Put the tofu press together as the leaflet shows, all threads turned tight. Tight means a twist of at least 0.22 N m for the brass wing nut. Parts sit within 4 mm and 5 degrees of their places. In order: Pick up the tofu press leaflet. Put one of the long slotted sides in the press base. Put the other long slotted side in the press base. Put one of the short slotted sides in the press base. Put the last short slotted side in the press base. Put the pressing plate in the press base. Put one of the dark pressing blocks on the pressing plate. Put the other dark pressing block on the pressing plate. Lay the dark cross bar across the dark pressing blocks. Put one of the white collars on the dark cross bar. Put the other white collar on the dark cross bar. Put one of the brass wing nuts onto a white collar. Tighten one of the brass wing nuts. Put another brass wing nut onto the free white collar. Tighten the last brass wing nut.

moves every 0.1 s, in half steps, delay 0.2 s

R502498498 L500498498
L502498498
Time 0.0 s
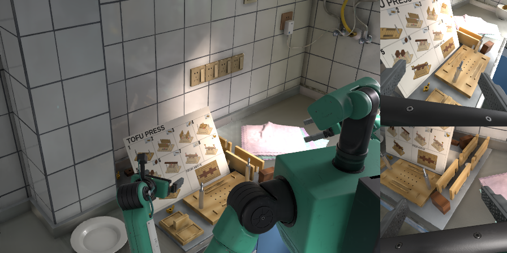C529 R612699596416550521520493598110e724728552 L483698521534534588593500464110e489754426

L504498502500502500500
L508496506502504500500
L512494512502508498500e490500518
L518492518502510498500e485500528
L523490523500514498500e479498533
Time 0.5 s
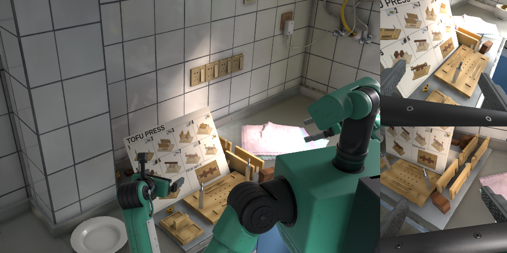C529 R612699596416550521520493598110e724728552 L483697522535534587593500463110e488754426

L527488527500516496500e477496537
L531484531502518496500e473494543
L537482533502522498500e471492549
R500498498 L543482535500524498500e467488555
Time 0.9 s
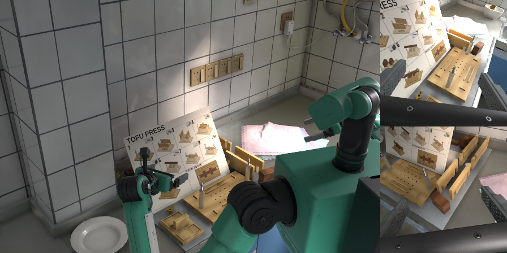C529 R612699596416550521520493598110e724728552 L488696527544533584589498454110e485754433

L545480535498526498500e464484557
L549480535498528500500e462480561
L551478535498528502500e460474563
L555478535496530502500e460470565
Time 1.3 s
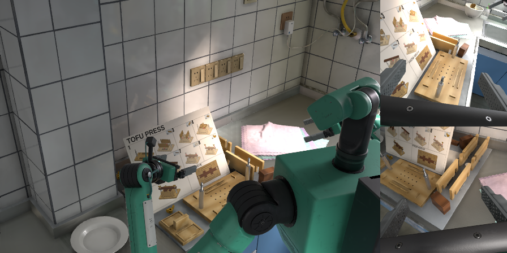C529 R612699596416550521520493598110e724728552 L496692534558532575580496440110e478752443

L555476531494530504500e460462567
L555478529492530506500e460458567
L553482525490528506500e458452563
L551484523488528508500e458446561
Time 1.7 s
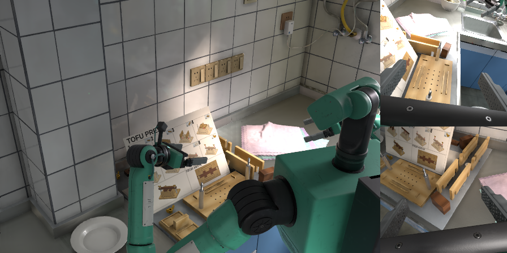C529 R612699596416550521520493598110e724728552 L507688542572536560565495424110e470745457

L548486519488526510500e460440557
L544488515486524512500e463436553
L540492513484520514500e465432547
L532494511482518516500e465426541
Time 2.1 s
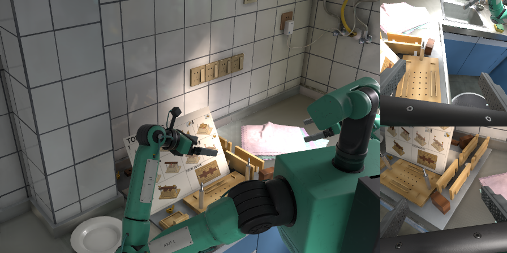C529 R612699596416550521520493598110e724728552 L517685547579543543551492414110e461734470

L524498509482516516500e467424533
L516500506480512515500e471426527
L508502506480510515500e473426521
L500502504480506515500e476426515
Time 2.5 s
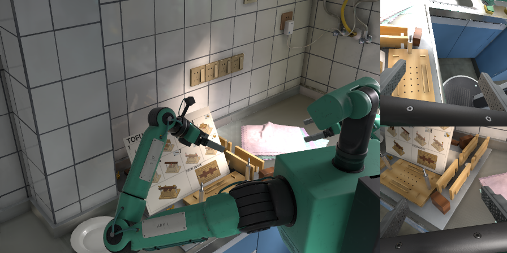C529 R612699596416550521520493598110e724728552 L524684550579556525539485409110e453718478

L494504502480504513500e478428507
L488502500480500513500e480430499
L482502500480498513500e484430500
L476502499482496512500e486436494
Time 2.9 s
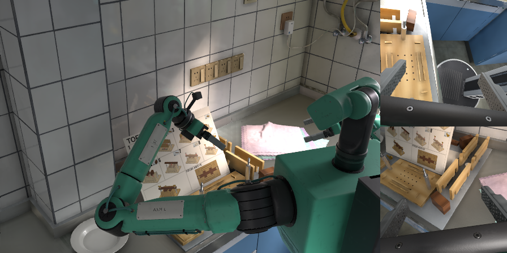C529 R612699596416550521520493598110e724728552 L525685551574567510535475410110e448703481

L472502497482494510500e488442488
L468502497482492510500e490448486
L468500495484490510500e492450486
L468500493486490508500e492458482
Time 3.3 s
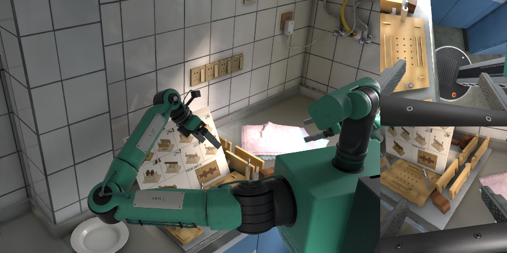C529 R612699596416550521520493598110e724728552 L520686552567574500540464415110e445689479

L468498493486490506500e493462478
L468498493488490504500e496464484
L470498493490492504500e496470484
Re498498500 L472500491490492504500e498476484
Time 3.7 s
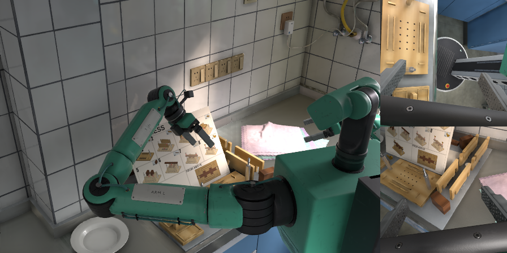C529 R612699596416550521520493598110e724728552 L513687551563578496547457423110e443680475

Re498500504 L476498493492492502500e498480486
L480498493492492500500e498486486
L482498494494494500500e500488492
L486498494496496502500e500488494
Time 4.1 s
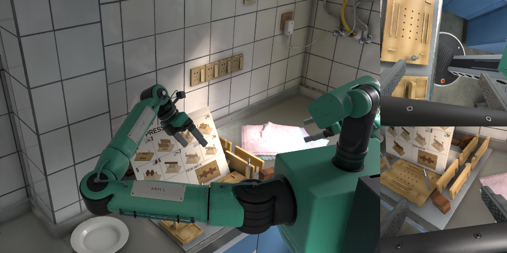C529 R612699596416550521520493598110e725728552 L507687550562578493553453429110e443674471

L492498496498496502500e500492496
L496498496
hold
L500498498
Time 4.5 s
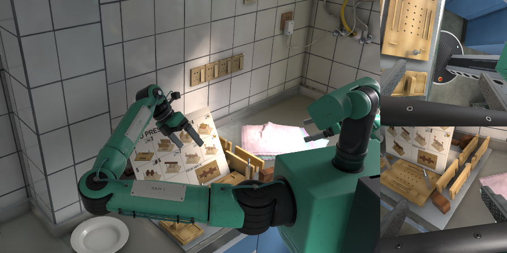C529 R612699596416550521520493598110e725728552 L504687549562579493556451433110e442672469

hold
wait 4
L504498496
hold
hold
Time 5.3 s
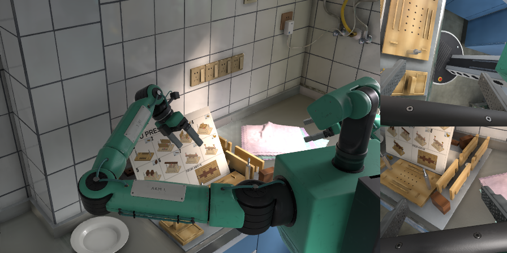C529 R612699596416550521520493598110e725728552 L504687549561579493556451434110e442672468

hold
L496496514500500500487
L489494534500500500474
L484492560
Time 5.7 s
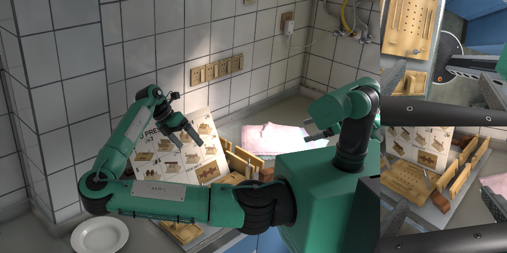C529 R612699596416550521520493598110e725728552 L504687549561579493556451434110e442672468

L478492579498500500461
L474490591
L471490595500500500460e524484585
L471490597502500500467e530482591
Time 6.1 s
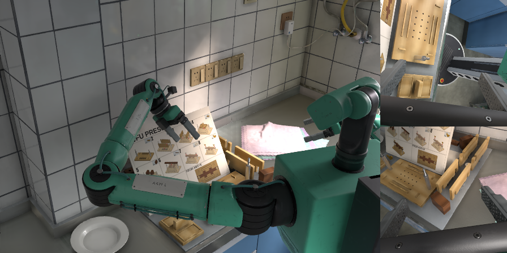C529 R612699596416550521520493598110e725728552 L500685561562578493556450434110e444672479

L471490597502500502486
L469496597
L467502597
L466510591500498500500
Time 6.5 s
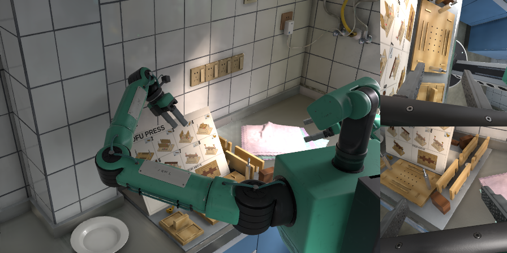C529 R612699596416550521520493598110e725728552 L494684581562578492555450434056e450669497

L466514583
L472514563
L481510542
L490506518
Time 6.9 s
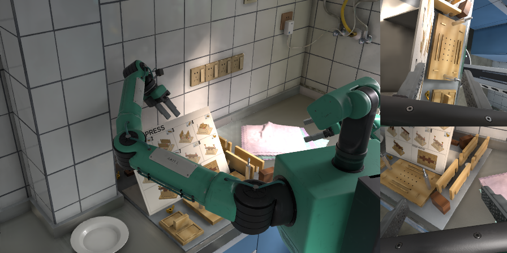C529 R612699596416550521520493598110e725728552 L487685601562578492556449434056e460667515

hold
hold
L500498498
hold
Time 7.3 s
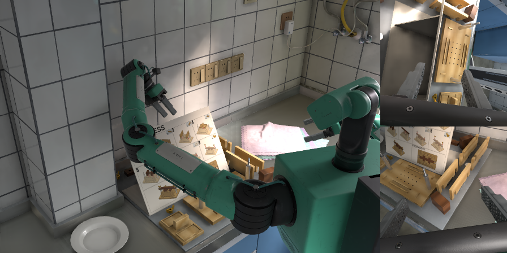C529 R612699596416550521520493598110e725728552 L484687607562578493556450434056e464666521

hold
Re522472501
Re544438501
Re552422499
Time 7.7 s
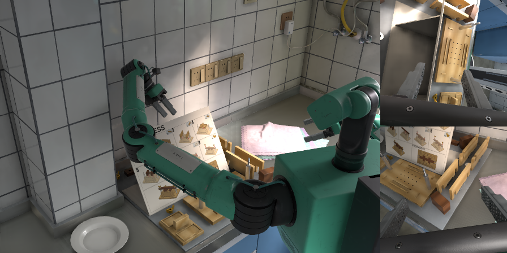C529 R612699596416550521520493598110e725728552 L484687607562578493556450434056e464666521

Re544424499
R500498498e538426499
Re530432501
Re524436501
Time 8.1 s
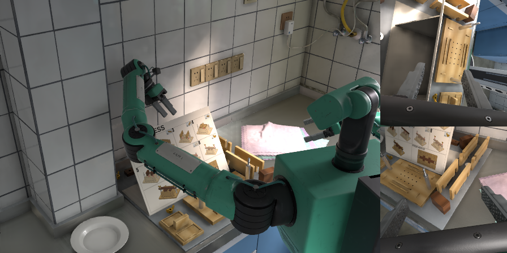C529 R612699596416550521520493598110e734713552 L484687607562578493556450434056e464666521

Re522442499
Re518446498
Re512452500
Re510458500
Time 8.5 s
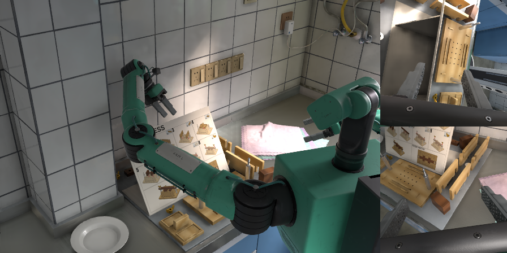C529 R612699596416550521520493598110e740699551 L484687607562578493556450434056e464666521

hold
hold
hold
R500498500500500500489 L500500496500500500496
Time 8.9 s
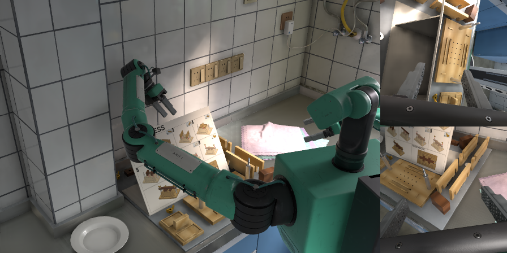C529 R612699596416550521520493598110e743691551 L484687607562578493556450434056e464666521

R508502510498506498500 L498510496
R515506522494516494487 L496524494500500500496
R519510527490524492500 L496540490
R519510527488530490489 L496548488502502500496
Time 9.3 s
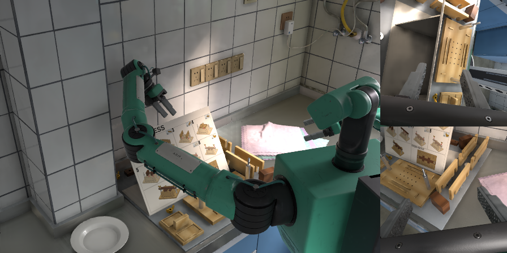C529 R612700597416550521521493598099e743691551 L484688607562578493556450434052e464667521

R519508527488534490500 L502546490
R521508527486536488490 L510538492500500500496
R523508527486534490500 L516526494
R523508527486534490489 L514516496500500502460
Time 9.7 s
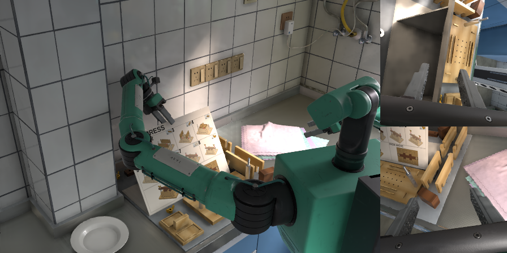C529 R617702603426558534541499591078e742690552 L483697605562578493555450433044e461672518

R523508525486534490500 L508506496
R521508523488534488489 L502502496500500500500
R521508523488534488500e477496529
R521508523486534488490
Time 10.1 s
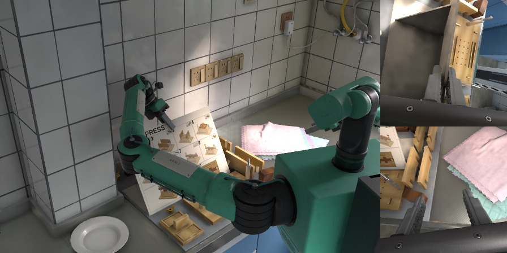C529 R621704609440567544562504578057e739690556 L486701605561579492556450433003e461674517

R523506523486536490500
R523508521486534490500 L500498498e504494504
R523508521486534488500 L500490498e504488504
R523508521486534488500 L500482498
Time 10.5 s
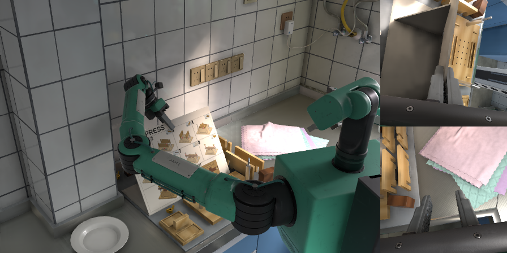C529 R626706614458576550580504560036e735689561 L486702605561579492556450434003e461674517

R521506523486534490500 L500470496
R525512523488532490500 L500464494
R525510529492522492500 L502448496
R523510529494512496500 L504436496
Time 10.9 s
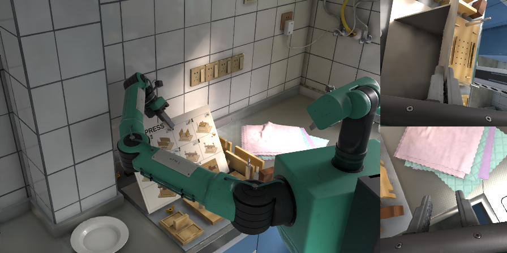C529 R630708619475583550591503541036e729689567 L486700605561579493556451434003e461672517

R518506518 L506422494
L508410488
L511404480500496498500
L515404472502492498500
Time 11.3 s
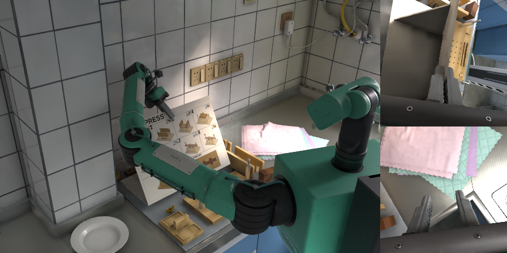C529 R635711625486587548596500528036e727689569 L486687604561579492556450434003e462666518

L523414461500484498500
L531426449500474498500
L536448433500468498500
L536464421500468500500e452498411
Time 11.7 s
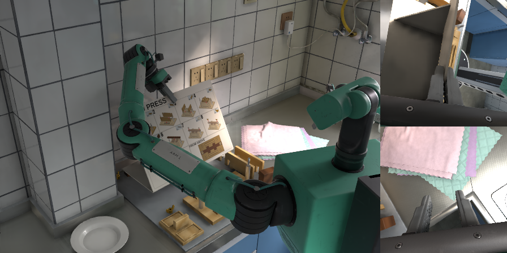C529 R635711625486587548596500528036e727689569 L488670601561579495559450436003e460659514

L530474413500468500500
L518478408500466500500
L500484406498466498500
L486488406498466498500
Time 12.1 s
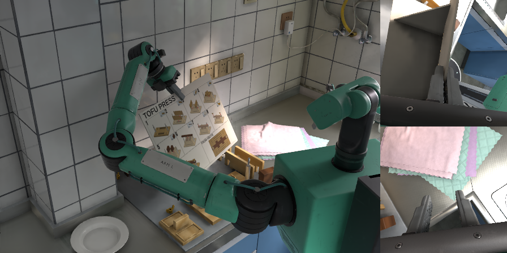C529 R635711625486587548596500528036e727689569 L496660584561579512573451453003e450659495

L478492405500466500500
L476496405500468500500
L478496407500470498500
L484496412500472498500
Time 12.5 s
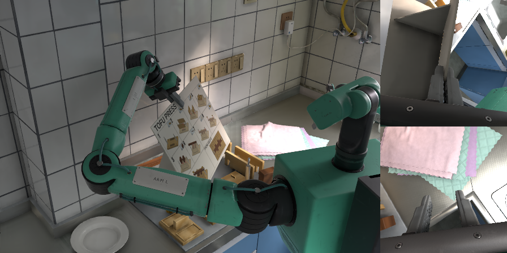C529 R635711625486587548596500528036e727689569 L495658568557579525582450471003e444662473

L490494424500480500500
L498494436498488500500
L501494454
L503494468500498498500
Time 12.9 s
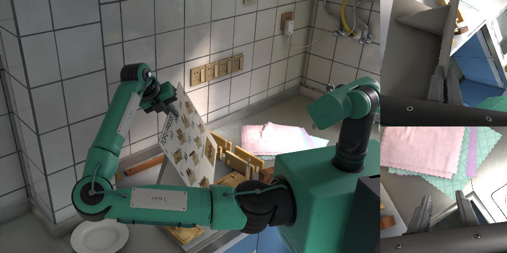C529 R635711625486587548596500528036e727689569 L491658547549578537586450490003e442667453

L502494482
hold
hold
hold
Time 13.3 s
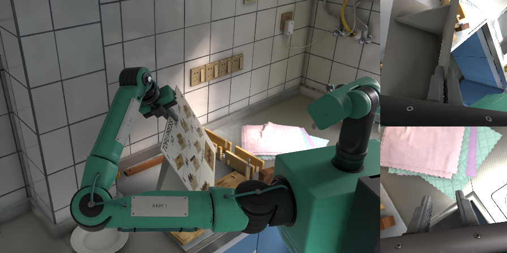C529 R635711625486587548596500528036e727689569 L491657540549579538586450493003e443668447

hold
hold
R502496496
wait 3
B500501503
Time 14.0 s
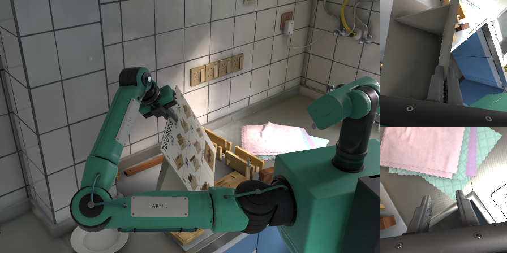C529 R635710625486587548596500528036e727689569 L491657540549579538586450492003e443668447

B499505512
B498511526
B497517540
B496522553
B494526563
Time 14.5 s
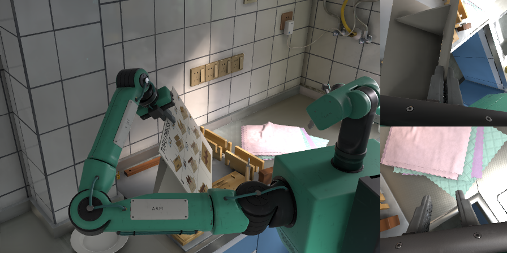C529 R628711625484587547595501532036e721689572 L487657536547579540587450496003e442668440

B493529570
L502496496 B493530575
B493531577
B493531577
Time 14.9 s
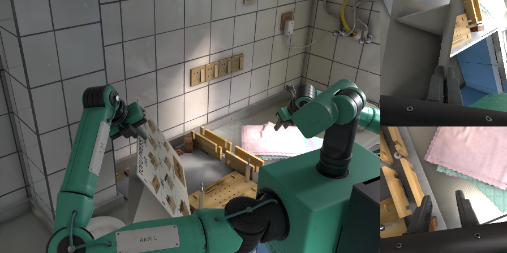C529 R595711622477587544589501545036e691689585 L469657513541579546586450508003e438668406

B493530573
B494527567
B495524558
B496519548
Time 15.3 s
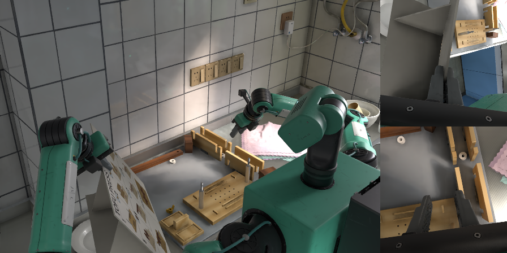C529 R543710606467587537575500566036e650689593 L447657469528579555582450529003e443668364

B497514535
B498508521
hold
hold
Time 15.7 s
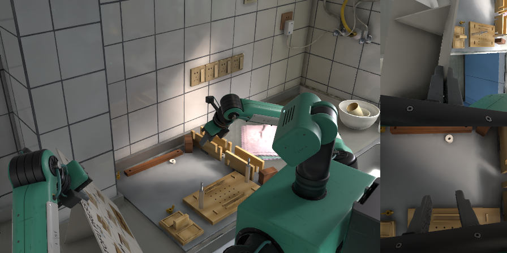C529 R517710592463587533566500575036e623689594 L440658443521578558577450540003e451668337

hold
hold
hold
hold
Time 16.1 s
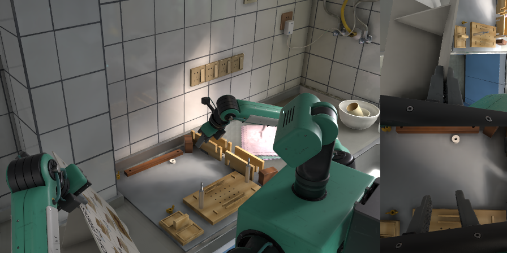C529 R513711590462587532564500577036e621689594 L440657440519579559576450542003e452668335

hold
hold
R506504514
R511510532
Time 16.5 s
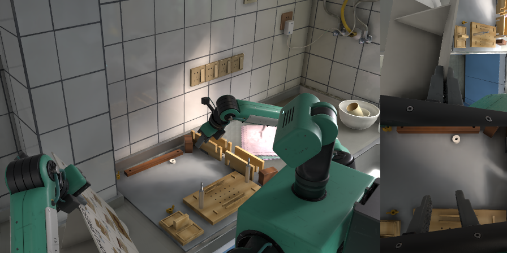C529 R513710589462587532564500577036e621689594 L440657439519579559576450542003e452668335

R517520556500504500500
R522526575500506500500
R526532589500508502500
R528532593502510502500
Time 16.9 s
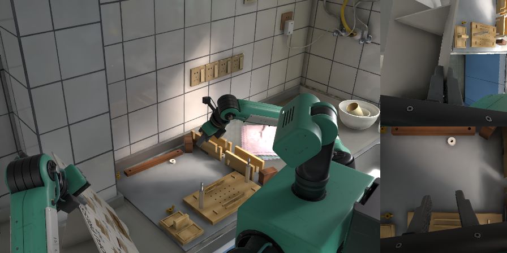C529 R515713596462587532565500576036e624689593 L440657439519579559576450542003e452668335

R529532595502510502500
R529530595502510500500
R529532595502510500500
R526534593502510502500
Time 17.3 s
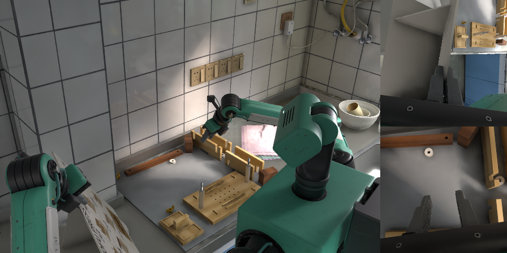C529 R520720615463586535570501572036e631691592 L440657439519579559576450542003e452668335

R526536593502510502500
R524538591502510502500e498504500
R518540586502508500500
R512542576502506500500
